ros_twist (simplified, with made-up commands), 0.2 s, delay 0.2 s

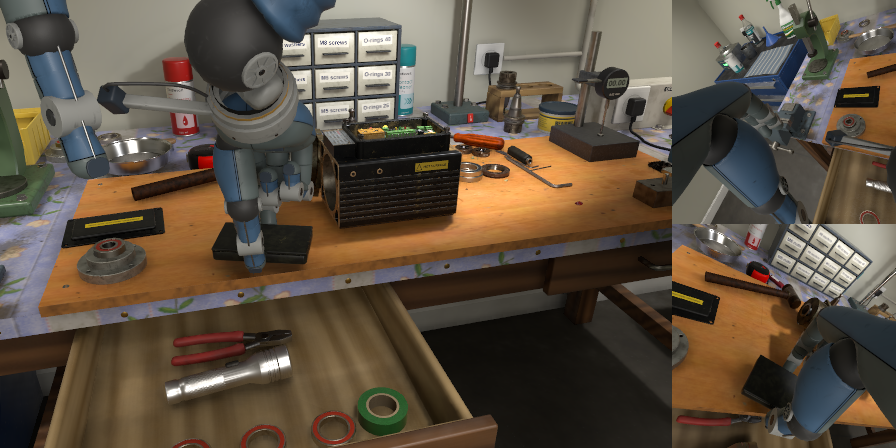R 791 -97 865, 3 -5 -100, 43 -90 6, 44, tips 26 27 198, 27 123 200, 11 71 103, -19 68 92. L 813 175 1077, 0 0 -100, -100 0 0, 154, tips 26 17 196, 37 -167 198, 7 -168 200, -22 -169 194. Camera 373 404 1207, 46 -76 -45, -86 -51 -1

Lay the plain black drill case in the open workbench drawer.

right_twist: {linear: {x: -0.118, y: 0.023, z: -0.009}, angular: {x: 0.03, y: 0.00, z: -0.64}}
right_gripper: {position: 0.030}
right_thumb: {thumb_x: 0.000, thumb_y: 0.000, thumb_z: 0.000}
right_index: {index_x: 0.000, index_y: 0.000, index_z: 0.000}
right_middle: {middle_x: 0.000, middle_y: 0.000, middle_z: 0.000}
right_ring: {ring_x: 0.000, ring_y: 0.000, ring_z: 0.000}
left_twist: {linear: {x: 0.000, y: 0.000, z: 0.000}, angular: {x: 0.00, y: 0.00, z: 0.00}}
left_gripper: {position: 0.154}
left_thumb: {thumb_x: 0.000, thumb_y: 0.000, thumb_z: 0.000}
left_index: {index_x: 0.000, index_y: 0.000, index_z: 0.000}
left_middle: {middle_x: 0.000, middle_y: 0.000, middle_z: 0.000}
left_ring: {ring_x: 0.000, ring_y: 0.000, ring_z: 0.000}
